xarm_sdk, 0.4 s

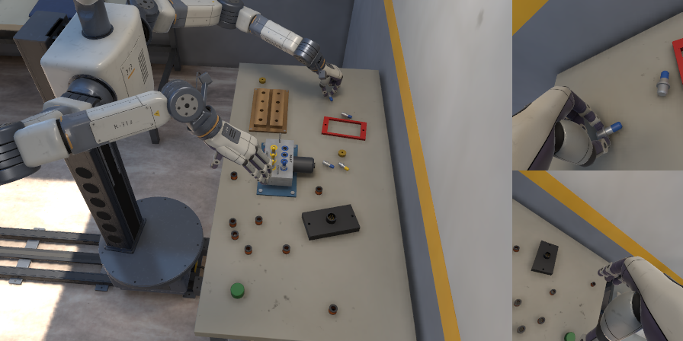R 487 -319 372, 0 0 -100, 100 0 0, 96, tips 15 -12 123, 21 106 124, 4 106 125, -13 107 122, -28 104 102. L 680 377 24, -1 0 -100, -89 -46 1, 2, tips 15 -34 124, 16 -58 125, 7 -44 67, -10 -42 59, -22 -40 54. Base. Camera 628 -946 1144, -11 63 -77, 99 17 0
right.set_servo_cartesian([486.7, -319.1, 372.1, 180.0, -0.1, 90.1])
right.set_gripper_position(850)
right.move_thumb(14.9, -12.0, 123.1)
right.move_index(21.1, 105.6, 124.2)
right.move_middle(3.9, 106.3, 125.3)
right.move_ring(-12.6, 106.7, 121.6)
right.move_little(-28.1, 104.4, 102.2)
left.set_servo_cartesian([679.8, 376.9, 24.1, 179.6, 0.4, -62.5])
left.set_gripper_position(18)
left.move_thumb(15.4, -33.8, 123.7)
left.move_index(15.8, -57.7, 125.4)
left.move_middle(6.7, -44.0, 66.8)
left.move_ring(-9.6, -41.8, 59.4)
left.move_little(-21.6, -40.4, 53.8)
base.move(0.0, 0.0, 0.0)

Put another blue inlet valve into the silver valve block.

right.set_servo_cartesian([487.7, -319.8, 371.7, 180.0, 0.0, 90.0])
left.set_servo_cartesian([685.6, 381.2, 24.8, 179.9, 0.1, -79.2])
left.set_gripper_position(0)
left.move_thumb(16.5, -38.0, 122.8)
left.move_index(16.9, -52.8, 124.3)
left.move_middle(6.7, -45.1, 64.0)
left.move_ring(-10.6, -42.8, 57.3)
left.move_little(-21.6, -41.5, 51.8)
base.move(-0.2, 0.0, 0.0)
